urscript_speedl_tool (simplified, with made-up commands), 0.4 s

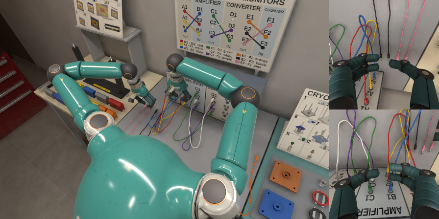R 3 690 688, 2 99 11, -86 -4 52, 18, tips 0 -18 129, 12 17 130, -12 17 131. L -164 737 711, 17 98 5, -84 12 53, 18, tips 0 18 129, 12 -17 131, -12 -17 131. Base. Camera 868, -7 74 67, 100 10 0

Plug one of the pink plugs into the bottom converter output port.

right: speedl(in_tool([0.000, 0.000, 0.000, 0.00, 0.00, 0.00]), a=5)
right: rq_move(218)
right: set_thumb([0.000, 0.000, 0.000])
right: set_index([0.000, 0.000, 0.000])
right: set_middle([0.000, 0.000, 0.000])
left: speedl(in_tool([0.000, 0.000, 0.001, 0.00, 0.00, 0.00]), a=5)
left: rq_move(218)
left: set_thumb([0.000, 0.000, 0.000])
left: set_index([0.000, 0.000, 0.000])
left: set_middle([0.000, 0.000, 0.000])
set_base([0.003, 0.102, 0.000])
